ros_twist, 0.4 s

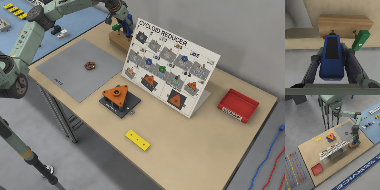R 844 -102 165, 46 -4 -89, 6 100 -1, 42. Base. Camera 127 -839 831, 47 43 -77, 66 -76 -2

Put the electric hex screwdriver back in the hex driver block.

twist: {linear: {x: 0.001, y: 0.000, z: -0.008}, angular: {x: 0.00, y: 0.00, z: 0.00}}
gripper: {position: 0.074}
cmd_vel: {linear: {x: 0.000, y: 0.000}, angular: {z: 0.000}}
